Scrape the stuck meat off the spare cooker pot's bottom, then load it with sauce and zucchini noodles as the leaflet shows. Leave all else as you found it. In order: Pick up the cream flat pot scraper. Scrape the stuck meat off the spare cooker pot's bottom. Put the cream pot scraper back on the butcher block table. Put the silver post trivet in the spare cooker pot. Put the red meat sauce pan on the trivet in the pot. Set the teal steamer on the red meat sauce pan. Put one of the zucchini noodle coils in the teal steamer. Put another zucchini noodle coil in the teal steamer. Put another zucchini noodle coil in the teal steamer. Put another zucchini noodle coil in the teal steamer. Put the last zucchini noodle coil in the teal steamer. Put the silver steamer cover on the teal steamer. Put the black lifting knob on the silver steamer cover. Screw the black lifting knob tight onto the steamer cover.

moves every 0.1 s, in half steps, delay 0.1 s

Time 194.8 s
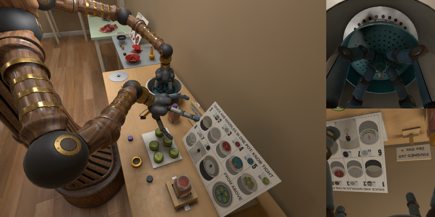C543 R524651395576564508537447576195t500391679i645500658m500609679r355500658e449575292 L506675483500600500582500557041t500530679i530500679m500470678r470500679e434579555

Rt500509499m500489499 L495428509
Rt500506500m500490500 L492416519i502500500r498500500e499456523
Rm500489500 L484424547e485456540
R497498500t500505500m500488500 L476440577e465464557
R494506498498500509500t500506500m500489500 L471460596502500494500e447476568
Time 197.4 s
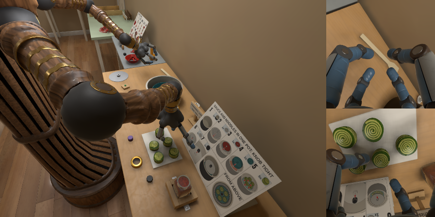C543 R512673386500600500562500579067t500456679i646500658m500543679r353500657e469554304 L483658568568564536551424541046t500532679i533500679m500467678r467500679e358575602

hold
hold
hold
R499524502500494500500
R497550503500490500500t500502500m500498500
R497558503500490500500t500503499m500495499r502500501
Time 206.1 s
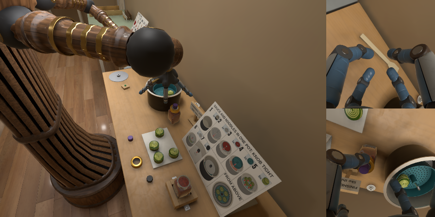C543 R507651435502600503501497600067t500457679i646500658m500543679r359500662e493541339 L483659568568564536551424541046t500532679i533500679m500467678r467500679e358575602

R480514404e466494435
R478526405r495500496e464498435
R477536410r497500497
R480552422
R485568437r495500496
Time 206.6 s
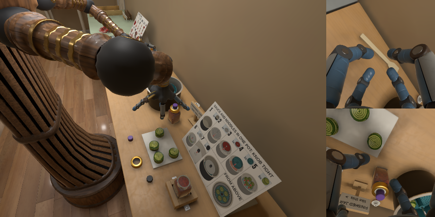C543 R502658410500600501494499600067t500457679i646500658m500543679r358500661e482539320 L483658568568564536551424541046t500532679i533500679m500467678r467500679e358575602

R490570460r495500496
R494560479e500538503
R498536493
R498512499
Rr499500499
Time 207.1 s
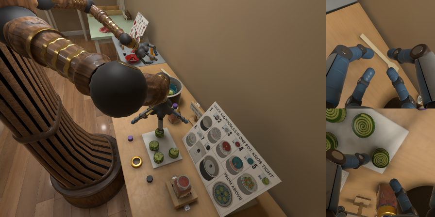C543 R500673402500600501495499600067t500457679i646500658m500543679r355500658e479549315 L483658568567564536551424541046t500532679i533500679m500467678r467500679e358575602

hold
hold
R497518500
R497544500t500502500m500499500
R496556502t500503499m500497499r501500501
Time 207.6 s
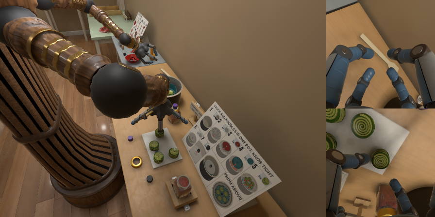C543 R500676402500600500495500600067t500457679i646500658m500543679r354500657e479550315 L483658568568564536551424541046t500532679i533500679m500467678r467500679e358575602

R499552502t500501500m500499500r500499500
R497542500t500502499m500497499r501500500
R497532497t500500501m500500501r500500499e507518514
R497518500t500502499m500498499r500501500e507510511
Rt500499500m500500501r499500499
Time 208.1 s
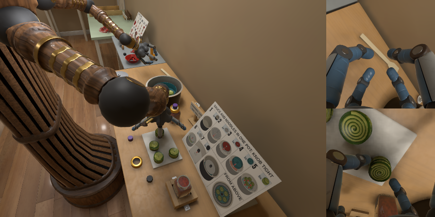C543 R500688402500600500494500600063t500459679i646500658m500541679r355500658e480559318 L483658568568564536551424541046t500532679i533500679m500467678r467500679e358575602

hold
Rt500500501
Rt500504501m500494500
R498500499
Rt500506500m500494500
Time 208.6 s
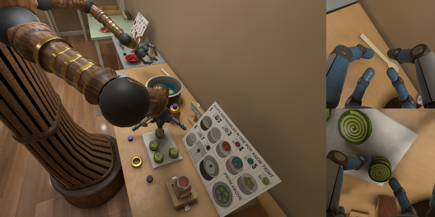C543 R500689402500600501495499600055t500462679i646500658m500537679r354500657e480560318 L483658568568564536551424541046t500532679i533500679m500467678r467500679e358575602

Rt500504498m500495498r500500501
Rt500502500m500498500r499500500
Rt500503499m500496498r501500501
Rt500506498i497500503m500492497r504500503
Rt500507497i493500506m500489496r508500506
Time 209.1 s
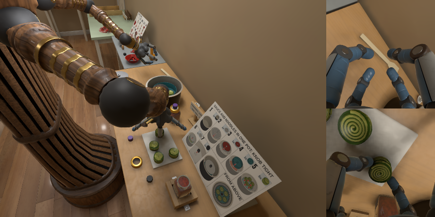C543 R500689402500600501495499600048t500466679i645500658m500533678r356500659e480560318 L483658568568564536551424541046t500532679i533500679m500467678r467500679e358575602

Ri493500506m500491497r508500506
Rt500505498i492500506m500493497r508500506
Rt500504499i492500506m500495498r508500506
R498482499i492500506r508500505
R498458499i492500505m500496499r508500505
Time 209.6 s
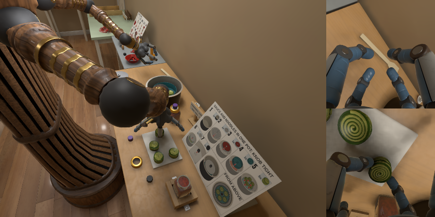C543 R500689402500600501495499600046t500466679i634500667m500532678r367500667e480560318 L483658568568564536551424541046t500532679i533500679m500467678r467500679e358575602

R497432503498500499500t500503499i496500502m500497499r507500504
R496412507500500497500t500502499i499500500m500498499r504500503
R496402517500500497500t500501499i500500499m500498499r499500500e506436502
R495402530500500497500i503500498m500499499r495500497e512438513
R494412550501500496500i505500497m500498499r493500496e519448527
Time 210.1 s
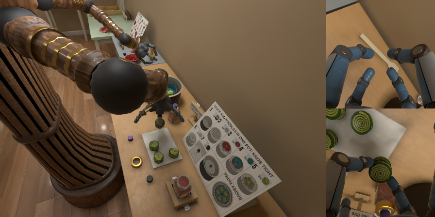C543 R500667405503600500495500600047t500466679i629500670m500533679r372500671e479547315 L483658568568564536551424540046t500532679i533500679m500467678r467500679e358575602

R495424564501500496500t500503499m500496499
R493438579500500497500t500505499i499500501m500493498r501500500
R493450589500498497500t500505498i493500504r505500503
R492466596501498496500i492500505r507500504e545496586
R492478599501500496500t500503499m500495498r506500504e544504590
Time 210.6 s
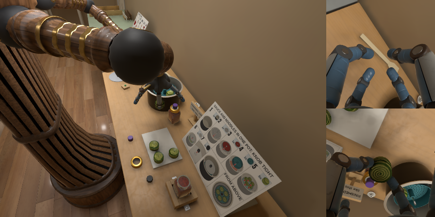C543 R498649428507600501495500600046t500467678i627500671m500533679r371500670e489538332 L483658568567564536551424541046t500532679i533500679m500467678r467500679e358575602

R491486600500500494500i499500501m500496499r502500501e542512596
R491494600t500502500i503500498m500497499r497500498e538516598
R492498601501500496500t500502499i506500496r494500496e532516604
R492500601502500494500t500501499i507500495m500498499r492500495e527518604
R491504600502500494500i508500495r492500495e522522598
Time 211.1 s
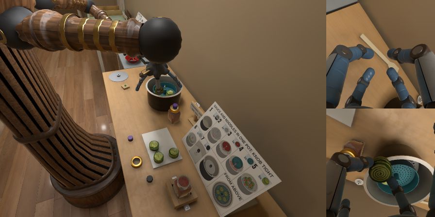C543 R497648453510599500495500600047t500467679i630500670m500533679r370500669e497540353 L483659568567564536551424541046t500532679i533500679m500467678r467500679e358575602

R492508599502500494500t500501500i507500495m500499500r493500495e516524601
R490522594i506500496m500498499r495500496e511530598
R492530590501498496500t500502499i502500498m500497499r498500498e505536596
R495532567501498496500t500502499m500497499e500532577
R496536533501500496500m500498499r499500500
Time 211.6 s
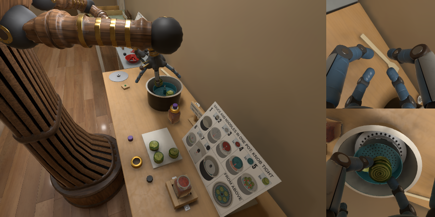C543 R495653480514599500494501600048t500466679i638500664m500533679r362500664e501547381 L483658568568564536551424541046t500532679i533500679m500467678r467500679e358575602

R498526506i502500499r498500499
R498508496
hold
Rm500497499
R498500499i498500501m500496499r502500501
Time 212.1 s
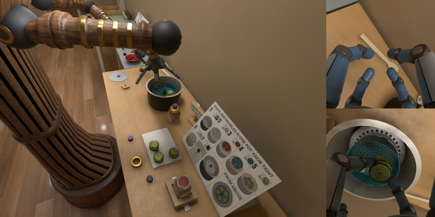C543 R495657482515599501495500600048t500466679i640500663m500534679r360500663e501550386 L483658568568564536551424541046t500532679i533500679m500467678r467500679e358575602

R499518502r502500502
R500540503i498500502m500497499r502500502
R500556500i499500501
R498558499m500498499r498500499e495538512
R500552497i503500497r497500497e495530512
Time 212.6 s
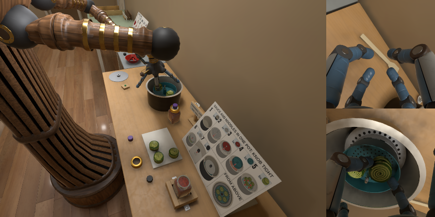C543 R495669484515599500495500600048t500466679i635500667m500533679r362500664e500558388 L483658568568564536551424541046t500532679i533500679m500467678r467500679e358575602

R500544497t500501500i505500496r497500497e495528512
R497528497i504500497m500499500r499500500e496522507
Rt500500499i501500500m500500501r499500499e499506504
Rt500499499m502502500r499500499
Rt500498500m502503500
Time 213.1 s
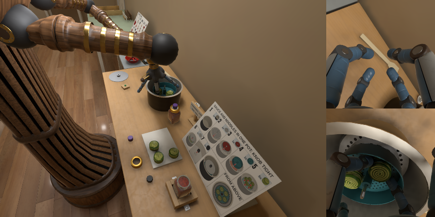C543 R496675483515599501495500600048t500465679i636500666m498533679r362500664e500561389 L483658568568564536551424541046t500532679i533500679m500467678r467500679e358575602

Rt500498500i499500501m502504500
Rt500498500i497500502m502505500
Ri498500502m503506501
Ri501500500m503507501
Rt500501500i501500500m504508502
Rt500501500i501500499
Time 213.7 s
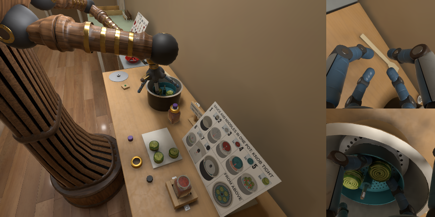C543 R496675483516599501495500600052t500462679i635500667m498534678r362500664e500561389 L483658568568564536551424541046t500532679i533500679m500467678r467500679e358575602

Rm504507502
Ri501500500m504507502
Ri501500500m504508502
R497480500i499500501
R497456500t500499500i500500499m504508502
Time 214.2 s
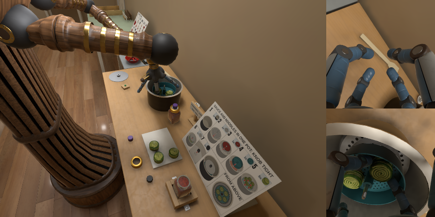C543 R496675483516599501495500600054t500463679i636500666m499536679r362500664e500561389 L483658568568564536551424541046t500532679i533500679m500467678r467500679e358575602

R498434490t500494500i505500496m502510500r497500497
R500422476t500494500i507500495m498503499r495500495e506452471
R502426449t500495500i510500492m497500499r494500495e506446447
R501444419i506500495r495500496e501458425
R504462400i505500495r497500497e496466407 Le506500500
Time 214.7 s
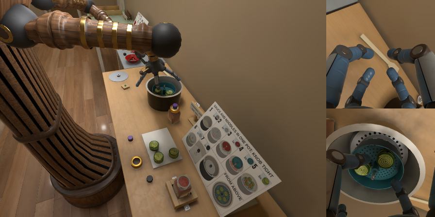C543 R495659478516599501494500600069t500457679i640500662m501546679r358500660e501550382 L483659568568564536551424541046t500532679i533500679m500467678r467500679e358575602

R504474393m500499500e491470403
R503484389503494497500r499500499e483470394
R501486391505488491500
R500492389505482485500i501500499r499500500
R500496389504476483500
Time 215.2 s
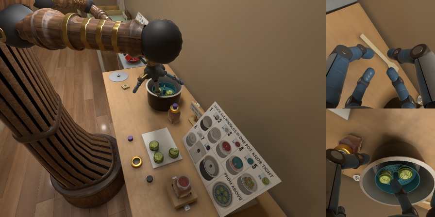C543 R497652450519598504490498599068t500456679i645500658m500544679r354500657e497541353 L483658568568564536551424541046t500532679i533500679m500467678r467500679e358575602

R500496389501474480500e455470396
R500498389498474477500e451468406
R500500392494476476500e451474416
R499502394490476475500e453472426
R499504394486478480500e456468441
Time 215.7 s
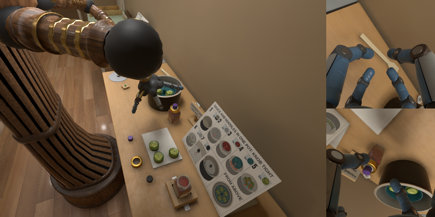C543 R498651421536593511466502594068t500456679i646500657m500544679r354500657e484534324 L483658568568564536551424541046t500532679i533500679m500467678r467500679e358575602

R502504393481480489500e460456455
R502508396479480500500e455458454
R504510400478480513500e448470447
R505512405479480522500e446482446
R506516410484480525500e448494450
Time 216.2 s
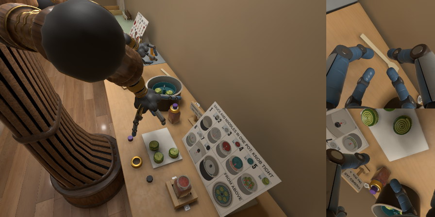C543 R499653392540592504447519583068t500456679i646500657m500544679r354500658e470524307 L483658568568564536551424541046t500532679i533500679m500467678r467500679e358575602

R504524412487478528500e449508452
R505532415491478529500e462506465
R505544423495478527500e477520478
R505556433498476527500e492534488
R502560452498478524500e499552489
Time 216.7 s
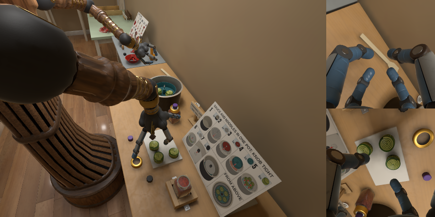C543 R500662368515599499427511567068t500456679i646500657m500544679r354500658e458525295 L483658568568564536551424540046t500532679i533500679m500467678r467500679e358575602

R501554474500484518500e505554494
R498534490501490511500
hold
R497498500
hold
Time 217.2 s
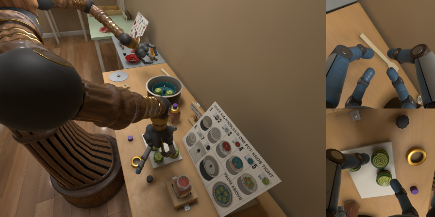C543 R500673361500600501418499557068t500456679i646500657m500544679r354500658e458534294 L483658567567564536551424540046t500532679i533500679m500467678r467500679e358575602

R497500500
R499518502500496500500e498536496
R499542504500490500500t500501500m500498500e494570492 Le506500500
R496554505500490500500m500497499e501568498 Le506500500
R497552503498494499500t500505498i498500502m500492497r502500502
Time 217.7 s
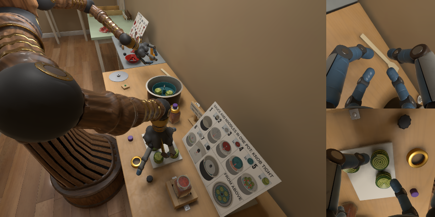C543 R500678362499600500416499554068t500456679i646500657m500544679r354500658e457541293 L483658568568564536551424541046t500532679i533500679m500467678r467500679e359575602

R497542503500496497500t500502500i501500500m500499500r500500499
R497532500t500502499i499500501m500496499r501500500e494540498
R497518500t500498501i501500500m500503501r499500499e491532495
Rt500499501m500502501r495500496e497520500
Rr495500496
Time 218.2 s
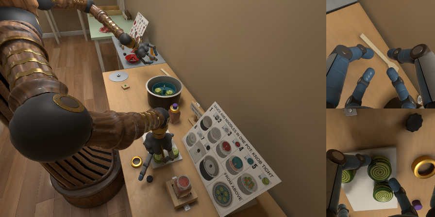C543 R499689362500600500414500551060t500459678i645500658m500539678r359500662e457553293 L483658568568564536551424540046t500532679i533500679m500467678r467500679e359575602

Rm500500501
Rt500505500m500495500
R497500500
Rt500505500m500494500
Rt500501500m500499500
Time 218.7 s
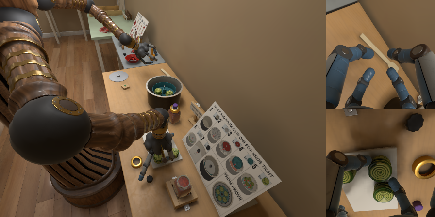C543 R500689362500600500414500551056t500462679i646500658m500538679r355500659e456553292 L483658568568564536551424540046t500532679i533500679m500467678r467500679e359575602

Rt500506498i498500502m500491497r501500500
Rt500503500i501500500m500498500r499500498
Rt500505498i498500502m500493497r499500499
Rt500508497i495500505m500488495r501500500
Rt500508496i490500508m500487494r505500504
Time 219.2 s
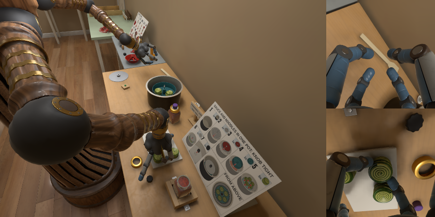C543 R499689362500600500414500551047t500466678i645500659m500533678r359500662e456553292 L483658568568564536551424540046t500532679i533500679m500467678r467500679e359575602

Rt500507497i491500508m500488496r507500505
Ri492500506m500490496r505500504
Ri492500506r503500502
Rt500505498m500492497
R497480500m500493497
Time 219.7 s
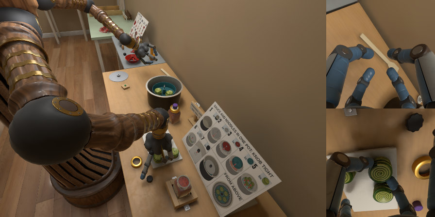C543 R499689362500600500414500551045t500467678i631500670m500531678r371500671e456553292 L483658568568564536551424540046t500532679i533500679m500467678r467500679e359575602

R497458500r499500499
R499430504500498500500
R498408512503496500500m500494498
R498400527503494500500e500428500
R499404544503492500500t500504499e514436515
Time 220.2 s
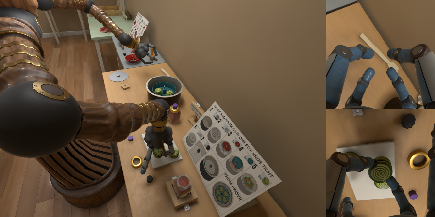C543 R499672364501600501413500550045t500467678i629500671m500532678r376500674e454539291 L483658568568564536551424540046t500532679i533500679m500467678r467500679e359575602

R502416562504492501500e525452524
R502428578504494501500m499494498r494500496e533464529
R501442588504494498500t500503498i501500499m499495498r493500496e543480536
R500456595504494498500t500503499i502500498m500496499r492500495e553492548
R501466601506494500500t500502499i504500497m500497499r493500495
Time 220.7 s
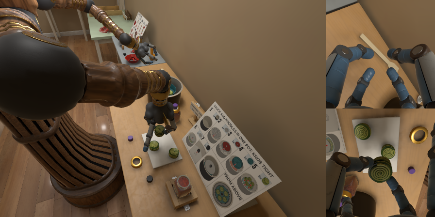C543 R500654381502600504411500545046t500466678i629500671m500532678r374500673e461530296 L483658568568564536551424540046t500532679i533500679m500467678r467500679e359575602

R502474602506492500500i507500495r495500496
R501482603503492500500t500503499m500495498r496500497
R503488605504494498500i507500495m500496498e564514573
R500494605504494498500r494500495e561516576
R501496603504494498500i506500496m500496499r494500496e557522578
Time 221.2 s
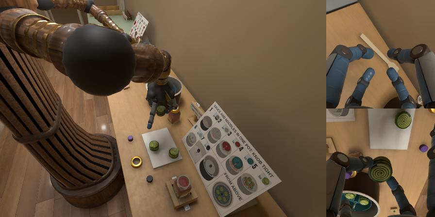C543 R501648409502600507408499539047t500466679i631500670m500532678r369500670e477532313 L483658568567564536551424540046t500532679i533500679m500467678r467500679e359575602

R501498603504494498500e553524577
R501500603505492497500e549526581
R503502605505492497500e545526583
R501502603504494498500i501500499m500496498e542524589
R501506603504494498500t500502500i502500499m500497499r497500497e537528589
